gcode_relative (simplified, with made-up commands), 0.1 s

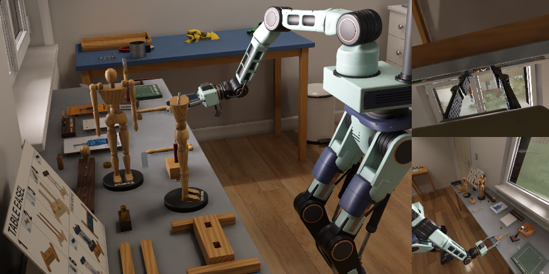R 573 -489 20, 99 0 -17, -1 100 -6, 53. Base. Camera 858 1607 723, -18 -91 -37, -98 21 -5

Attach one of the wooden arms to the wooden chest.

G91 G1 X0.8 Y0.0 Z-0.5
